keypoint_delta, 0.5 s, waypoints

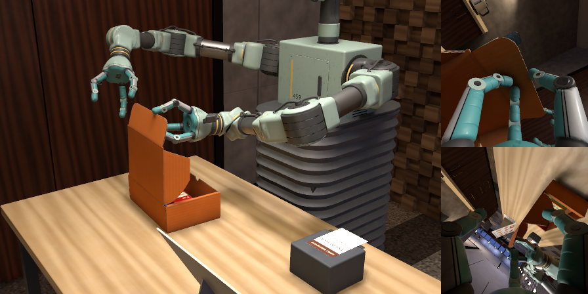R -305 376 1435, 2 65 -76, 92 28 28, 106, tips 0 -61 146, 53 30 147, -53 30 147. L -169 390 1256, -87 -15 -46, 17 -99 -1, 24, tips 0 35 148, 11 -6 140, -11 -6 141. Base. Camera 657, 0 34 94, 100 1 0

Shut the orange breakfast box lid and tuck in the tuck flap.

R499500499497500500505502502t500499501i500500500m500500500 L520541506498495513497485510t500483495i501499502m499499501 B500500500
